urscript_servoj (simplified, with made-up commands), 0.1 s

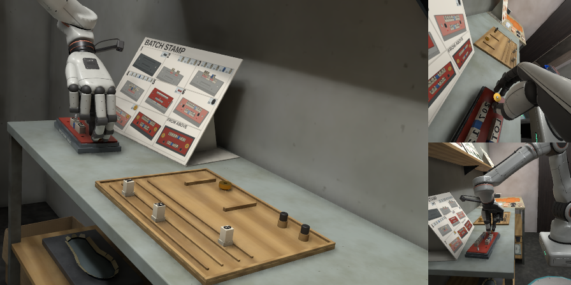R joints -26 10 112 -62 97 104, 492 67 50, 1 -3 -100, -9 -100 2, 28, tips 19 42 176, 34 92 178, 9 91 178, -14 57 86, -30 56 78. Torso joints 365. Base. Camera 16 -1037 388, 58 76 -27, 81 -57 12
servoj([-0.4583, 0.1831, 1.9564, -1.0869, 1.6994, 1.8161])
rq_move(203)
set_thumb([0.019, 0.042, 0.176])
set_index([0.034, 0.092, 0.178])
set_middle([0.009, 0.091, 0.178])
set_ring([-0.014, 0.057, 0.086])
set_little([-0.030, 0.056, 0.078])
set_torso([0.365])
set_base([0.000, 0.000, 0.0000])

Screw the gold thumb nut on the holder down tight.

servoj([-0.4685, 0.1439, 2.0059, -1.1006, 1.6228, 1.7781])
rq_move(197)
set_thumb([0.026, 0.039, 0.177])
set_ring([-0.014, 0.057, 0.089])
set_little([-0.030, 0.056, 0.080])
set_base([0.000, 0.000, 0.0002])
